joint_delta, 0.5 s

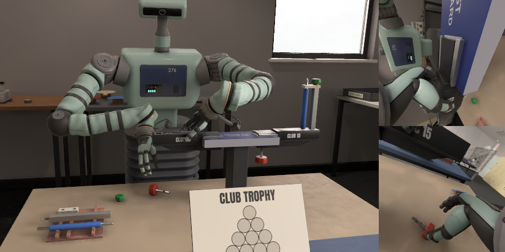R joints 52 40 -68 129 146 126 -104, 417 -75 91, 17 29 -94, 88 -48 2, 58, tips 13 4 105, 18 75 106, 3 75 105. L joints 84 36 -65 66 -83 113 -5, 495 19 220, 0 -66 -75, 100 -1 0, 34, tips 12 -13 105, 17 -59 105, 3 -59 105. Torso joints 219. Base. Camera 1562 -181 498, -96 19 -22, 19 98 2

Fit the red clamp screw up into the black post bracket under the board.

R661431415395559715396499t500500500i500500500 L500504501505501500501485t502465489i500522492m501513495 B500500500
